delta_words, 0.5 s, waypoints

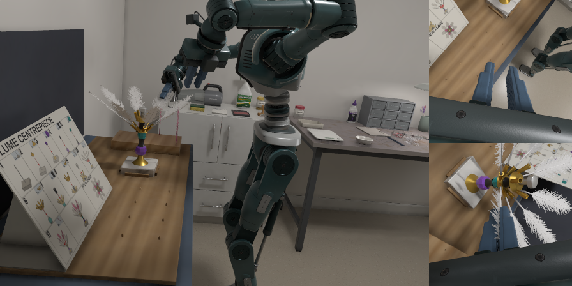R -171 277 1419, -28 63 -73, -23 -78 -58, 1. L -41 140 955, -26 83 50, 88 -1 47, 18. Base. Camera 548, 3 30 95, 99 -11 0

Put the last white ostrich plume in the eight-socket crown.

R left 3 down 7 near 8 tipaway 0 close 1 L right 0 B500500500
